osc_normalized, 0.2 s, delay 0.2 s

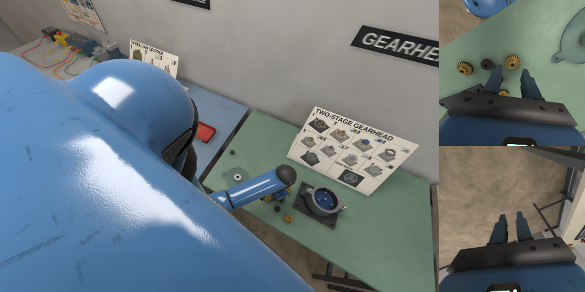R 333 -655 92, 18 -31 -93, 98 16 14, 22. L 417 107 55, 1 -1 -100, 26 97 -1, 41. Base. Head 52 57. Camera 74 55 852, 34 43 -84, 79 -61 0

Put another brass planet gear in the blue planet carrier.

[0.000, 0.000, 0.000, 0.000, 0.000, 0.000, 0.53, 0.003, 0.003, -0.005, 0.000, 0.000, 0.000, 0.14, 0.000, 0.000, 0.000, 0.000, 0.000]
